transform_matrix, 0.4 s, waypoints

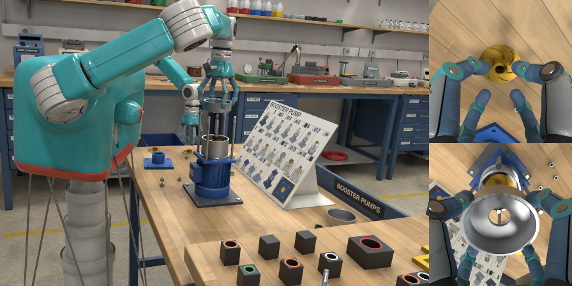R 389 50 303, 0 0 -100, -40 92 0, 77, tips 0 -46 123, 45 0 123, 0 44 123, -45 0 123. L 264 487 50, 0 0 -100, 91 42 0, 39, tips 0 26 123, 26 0 123, 0 -26 123, -26 0 123. Base. Camera 442 -1094 498, -4 96 -27, 100 7 7
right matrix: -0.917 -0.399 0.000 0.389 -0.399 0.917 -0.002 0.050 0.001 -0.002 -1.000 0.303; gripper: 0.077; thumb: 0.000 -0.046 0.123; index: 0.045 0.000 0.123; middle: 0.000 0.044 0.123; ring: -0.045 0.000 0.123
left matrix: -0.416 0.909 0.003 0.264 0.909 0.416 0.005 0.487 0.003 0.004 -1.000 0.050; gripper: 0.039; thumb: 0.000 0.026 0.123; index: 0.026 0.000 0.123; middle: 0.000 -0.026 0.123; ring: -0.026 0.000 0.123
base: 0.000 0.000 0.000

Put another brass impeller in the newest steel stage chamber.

right matrix: -0.917 -0.399 0.000 0.389 -0.399 0.917 -0.002 0.051 0.001 -0.002 -1.000 0.301; gripper: 0.063; thumb: 0.000 -0.037 0.122; index: 0.021 0.004 0.118; middle: 0.000 0.020 0.118; ring: -0.021 0.004 0.118
left matrix: -0.416 0.909 0.003 0.263 0.909 0.416 0.005 0.486 0.003 0.004 -1.000 0.045
base: 0.000 0.000 0.001
